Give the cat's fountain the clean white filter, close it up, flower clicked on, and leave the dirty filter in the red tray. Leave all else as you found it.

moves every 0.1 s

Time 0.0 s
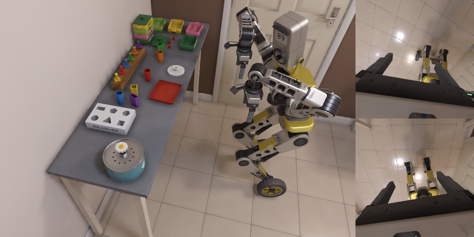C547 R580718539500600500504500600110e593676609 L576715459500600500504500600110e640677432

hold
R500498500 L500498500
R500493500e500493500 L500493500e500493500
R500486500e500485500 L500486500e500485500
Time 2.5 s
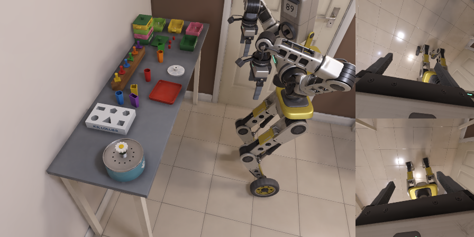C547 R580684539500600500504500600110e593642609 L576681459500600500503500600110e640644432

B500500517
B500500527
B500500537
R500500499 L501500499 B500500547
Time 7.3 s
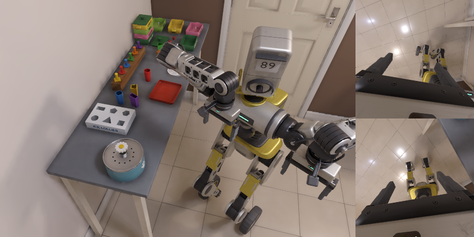C547 R533684406500600500430500571110e491642461 L588681348500600500430500571110e654644379

R499500500 L498500500 B512499438
R499500501 B513499433
B513499432
B513499434
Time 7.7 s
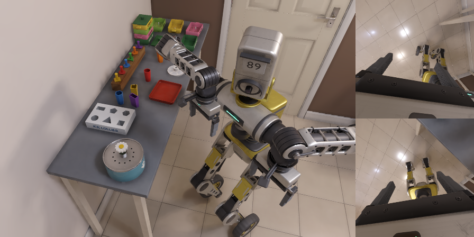C547 R519684413500600500446500584110e489642476 L561681346500600500446500584110e633643362

B512500441
L500500500 B509500451
B507500463
B504500478
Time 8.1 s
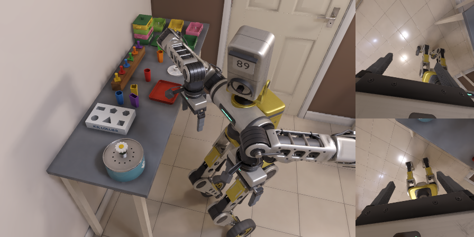C547 R511684420500600500458500591110e490642487 L543681347500600500458500591110e614643352

L501500500 B501500492
R501500499 L502500499
hold
L500500500
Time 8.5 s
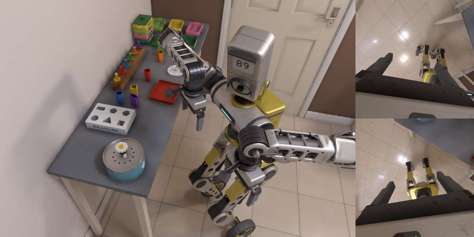C547 R511684420500600500458500591110e490642488 L543681347500600500458500591110e613644352

hold
hold
hold
Le499503495
Le498508489
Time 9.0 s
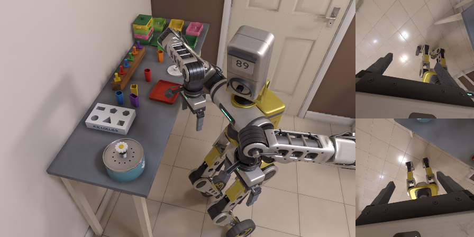C547 R511684420500600500458500591110e490642488 L543681347500600500458500591110e613644351

Le497511486
R492503500500502500464 L500510499500502502460
R479509499500506500500 L498526499500504507460
R467515499500510500500 L497541500499507511460e520533482
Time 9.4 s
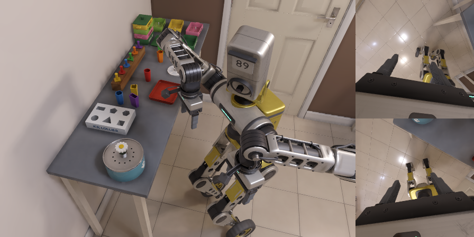C547 R506686420500600500462500593074e488643489 L543687347495600500461498592070e615651344

R459518498500512500500 L496549500499509513500
R460517499500512500500 L495545502499508513500
R468514499500510500500 L493534504500507511500
R474511499500508500500e496505502 L493526505500506509500
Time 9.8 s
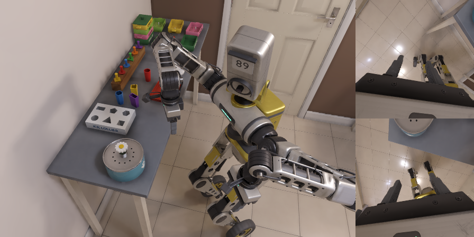C547 R490693419500600500479500598074e483649491 L540706348476597501474493596058e621672335

R476510499500507501500 L493525504499505508500e499542486
R469513499500509501500 L487527508499507510500
R460517499500512500500 L479530515499509513500
R456519500500513500500 L471529522499509513500
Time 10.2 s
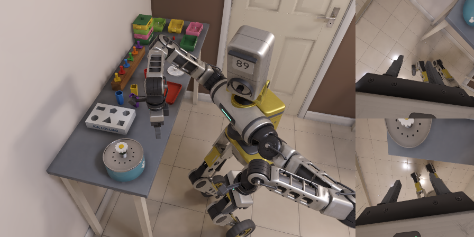C547 R476699419500600500493500600074e480652490 L534718352461592503486491599058e623684332

R456519499500513500500 L464524527499509513500
R458518498500512500500 L462516528500508511500
R462517498500511501500 L463507527500506509500e443558477
R464516499500510501500e496509491 L463502527500505509500e439549488
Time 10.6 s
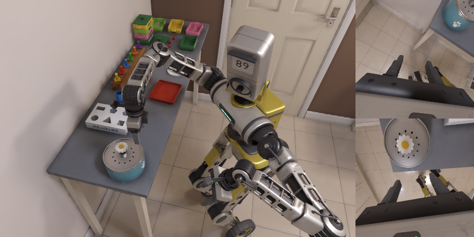C547 R457707418500600500512500599074e476658488 L518725364447584508499490600058e604703323

R461517499500511500500 L461500531499506509500
R460517498499512500500 L458500534500506509500
R466515499500510501500 L456498535500506510500
R476510500500507501500 L456498535499506510500
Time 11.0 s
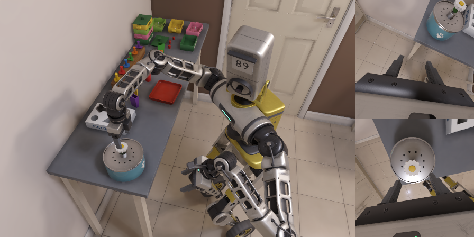C547 R441714418500600500528500596074e474664482 L499725379436576513510492599058e575719324

R488505500 L456498534499507510500
R496502499500501500500 L456498534500507511500
L457498534500506511500
L457498534500506510500
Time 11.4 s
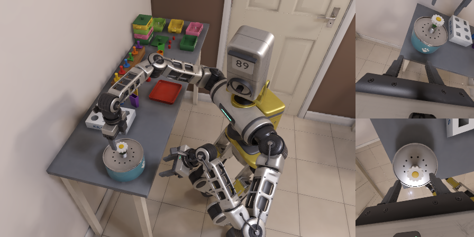C547 R437716418500600500531500595074e473666480 L480724394427565519520495598058e555726333

L456498535500507510500
L458498533500507510500
L466499527499505508500
L475499519499504506500
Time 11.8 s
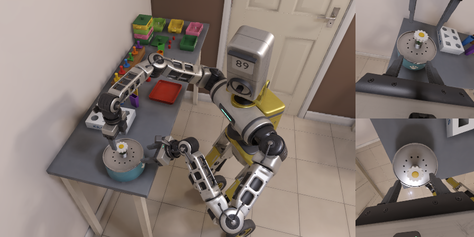C547 R437716418500600500531500595074e473666480 L463723409421555525530499595058e541729343

L487499509
hold
hold
hold
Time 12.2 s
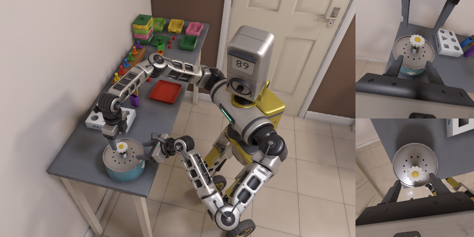C547 R438716418500600500531500595074e473666480 L459723411420553527532500595058e539729345

hold
R500509501500506500500 L488509503
R501518501500511500500 L476517508
R500522501500512500500 L468522511501500500500
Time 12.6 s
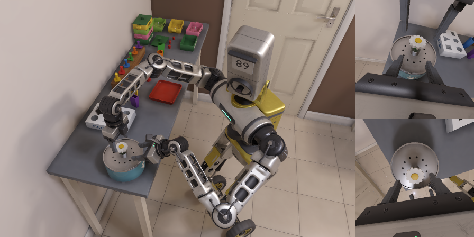C547 R438721418500600500541500591074e473667481 L452728413420553527532500595058e538731348

R500520501500511501500 L465523512
R500518500500507500500 L468520511
R500516500500503500500 L472514510
R500509500 L478509507
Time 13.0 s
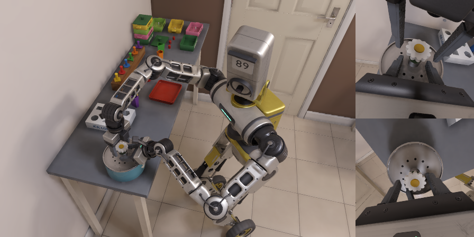C547 R438729418500600500550500587074e471670482 L438736418420553527532499595058e532733356

L485505505
R500500500 L493502502
hold
L500500500
hold
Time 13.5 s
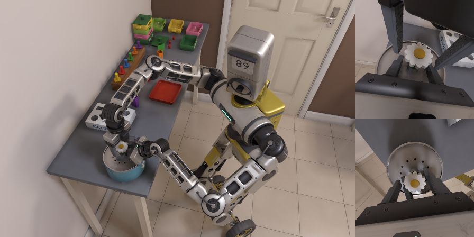C547 R438729418500600500549500587074e471670482 L436737419420553527532499595058e530732359

R500500500500500500460 L500500500500500500460
R500500500500500500460 L500500500500500500460
R501500500500500500460 L500500500500500500460
R501500500500500500490 L500500500500500500490
R501500500500500500490 L500500500500500500490
R501498500500500500490 L500502500500500500490
R500497500 L500503500
R501493500 L500504500
R501489500 L500505500
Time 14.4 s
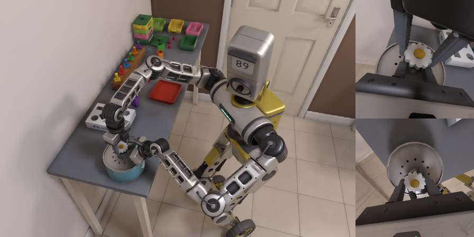C547 R438729418500600500549500587049e471670482 L436737419420553527532499595035e530733359

R501484500
R501479500
R500486500
R499487500
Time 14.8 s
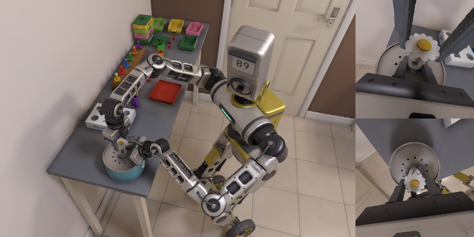C547 R438722418500600500549500587049e472668482 L436737419419553527532500595035e530733359

R499488500e504493498 L500503500
R499492500 L500501500
R500496500 L500500500
hold
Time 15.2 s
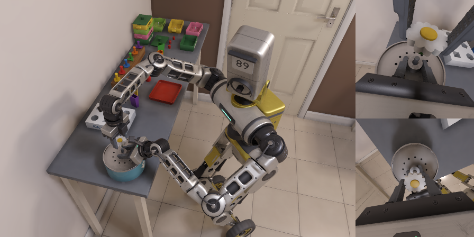C547 R438718418500600500550500587049e473666481 L436737419419553527532500595035e530733359

hold
hold
R504500517
R509500535 L500499500
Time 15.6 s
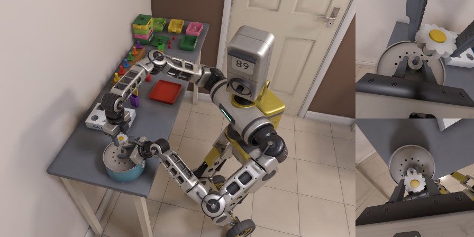C547 R439718423499600500549500587049e473665485 L436737419419553527532500595035e530733359

R512500546 L500491500
R515502549 L500481500e494488498
R520506549 L500475500e493485498
R524511546500500499500 L500474501e493486499
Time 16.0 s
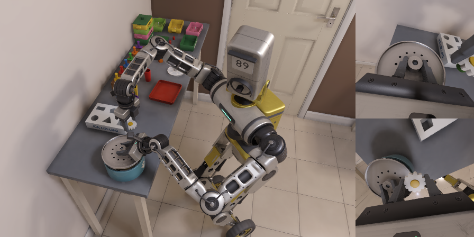C547 R447720445499600500549501587049e474663509 L436729419420553527532499595035e528728358

R527518542e511505547 L500473501500500501500
R529524538 L500474498
R527531532 L500477487500497500500
R523538526 L500482473500495500500
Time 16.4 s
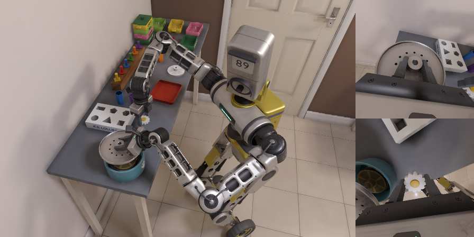C547 R459732460500600499549501587049e479667528 L436718415419553525529500596035e526723357

R516546518 L500489460500493500500
R509549510e495524508 L500496451500491500500
R504542504e493521502 L500500448500490501500
R501532501 L500501448500490501500
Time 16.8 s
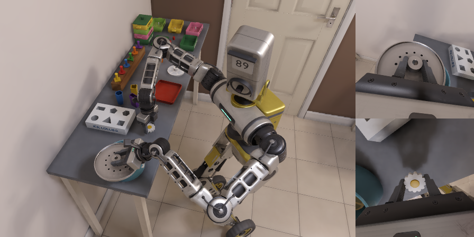C547 R462752464500600500549500587049e477677533 L436717394416553514516500599035e532722349

R500522500 L500500449500490500500
R500515500 L500499450500490500500
R500508500 L501500458500492500500
L501499468500494500500
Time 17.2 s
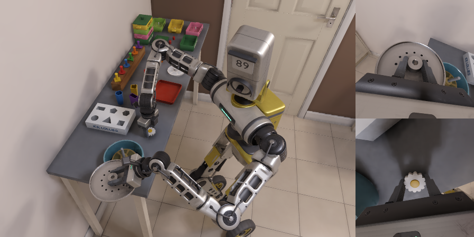C547 R462757464500600500549500587049e476680532 L436717374415553503503500600035e538722343

L500500483500496500500
hold
hold
L500499500
R500501500500500500517 L500499500
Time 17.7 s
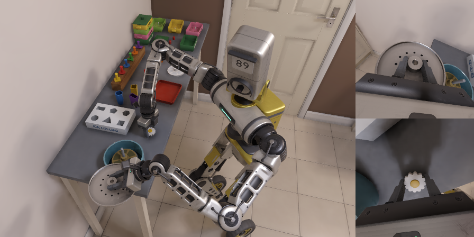C547 R462757464500600500549500587049e476680532 L436717371415553500500499600035e539722342

hold
hold
R500499500
R500496500
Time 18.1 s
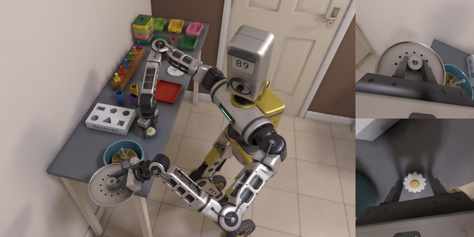C547 R462757464500600500549500587066e476680531 L436717371415553500500500600035e539722342

R500483500
R499468499
R497458495
R494454488e503479492
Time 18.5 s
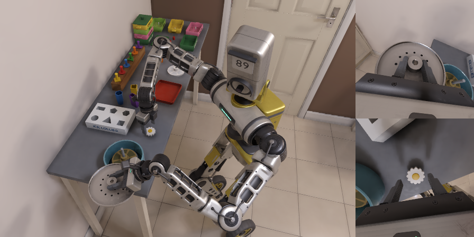C547 R462745463500600500549500587066e478676533 L436717371415553500500500600035e539722342

R488459478
R483467468
R480476461
R478483458
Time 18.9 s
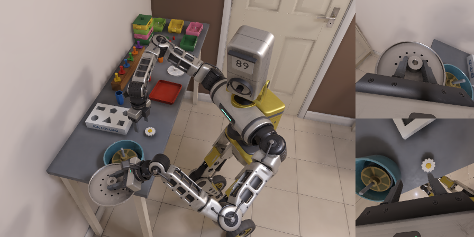C547 R455730450500600500549500587066e475668519 L436717371415553500500500600035e539722342

R477486457
R477487457
R476491456e496498450
R477495457
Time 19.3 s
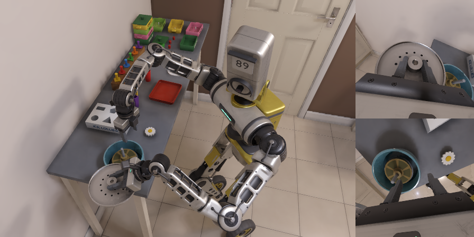C547 R444724431500600500549500587066e471666498 L436717371415553500500500600035e539722342

R480499464
R485501473
R491501485
hold
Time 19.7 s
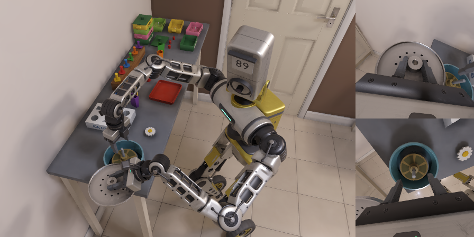C547 R438724418500600500549500587066e471669482 L436717371415553500500499600035e539722342

R499500500
hold
hold
R500512500500500500486
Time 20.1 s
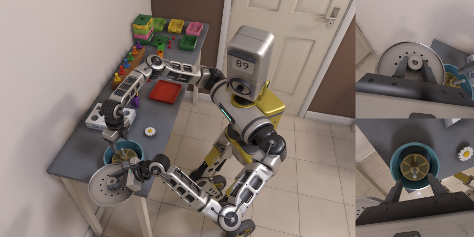C547 R438724418500600500549500587066e471669482 L436717371415553501500499600035e539722342

R499525501
R499535501
R500536500
R500531500
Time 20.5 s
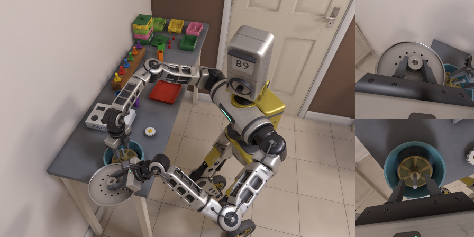C547 R438738418500600500549500587052e469675483 L436717371415553500500499600035e539722342

R500523500
R500517500
R501512501
R500506500
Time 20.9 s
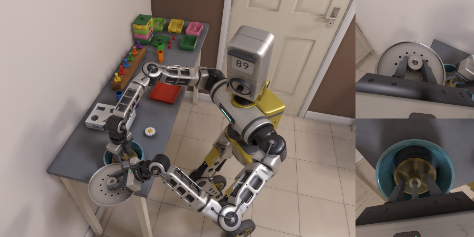C547 R438746418500600500549500587052e468679483 L436717371415553500500499600035e539722342

R500502500
hold
hold
R500499500500500500474
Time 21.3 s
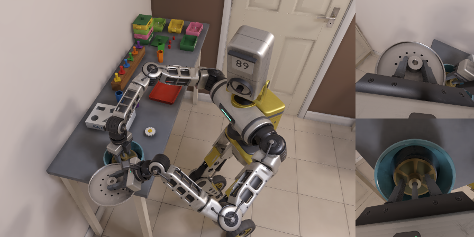C547 R438746418500600500549500587052e468679483 L436717371415553500500500600035e539722342

hold
hold
hold
R500498500
R500487500e503491500
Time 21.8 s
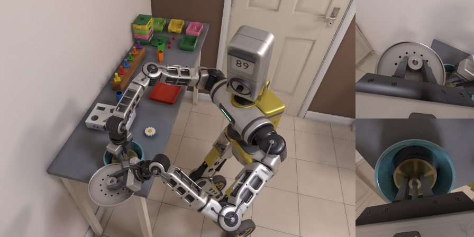C547 R437746418500600500549500587028e468679483 L436717371415553500500499600035e539722342

R501474500
R501465500
R500463500
R500463500
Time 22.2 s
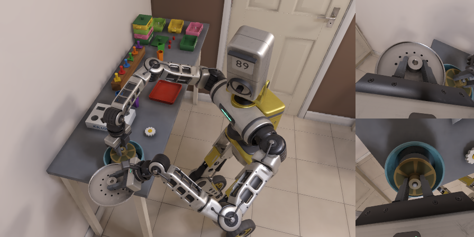C547 R438732418500600500549500587028e470673483 L436717371415553500500500600035e539722342

R501464502
R505466511
R509472524
R512485537
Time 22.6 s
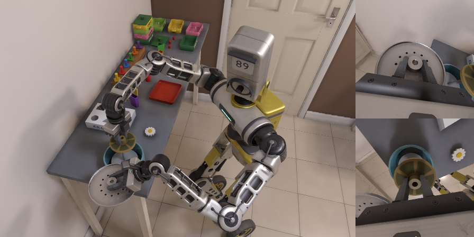C547 R440718424500600500549500587028e472666488 L436717371415553501500499600035e539722342

R514498545e503491550
R515504549e506495553
R517505550
R517505550
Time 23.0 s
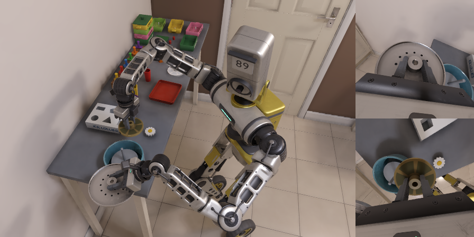C547 R447718445500600500549501587028e474664512 L436717371415553501500499600035e539722342

R516505549
R516505549
R516504550
R516504550e522516545
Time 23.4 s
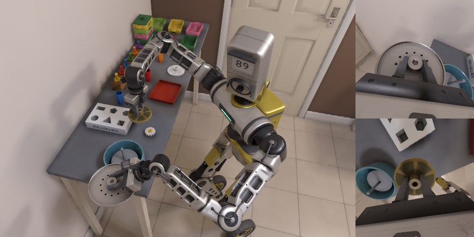C547 R454720466500600499549501587028e481670533 L436717371415553501500499600035e539722342

R517505549e524519543 Le501496498
R516504549
R516504550
R516505550
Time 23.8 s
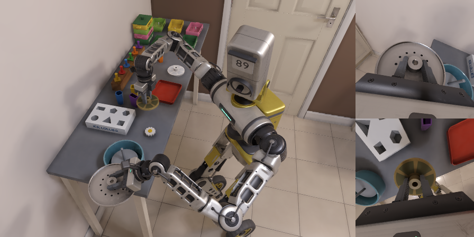C547 R461722488500600499549501587028e493681552 L436717371415553501500499600035e539721341

R516505549
R514504545
R512503540
R510503533
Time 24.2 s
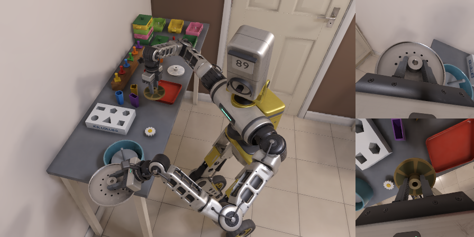C547 R468724508500600499549501587028e506698562 L436717371415553501500499600035e539721341

R508502524e518514509
R505501517e517501507 Le500499499
R505501515e514497506
R505501515e514500505
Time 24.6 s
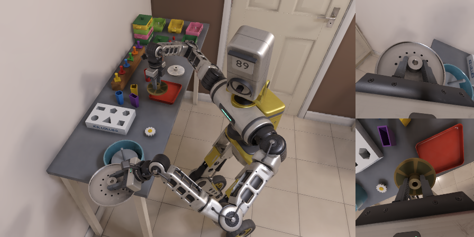C547 R471725516500600500549500587028e513701566 L436717371415553500500500600035e539721341

R504500515e514501505
R504501514e513500504
R507502521e521502506
R512503535e537502509
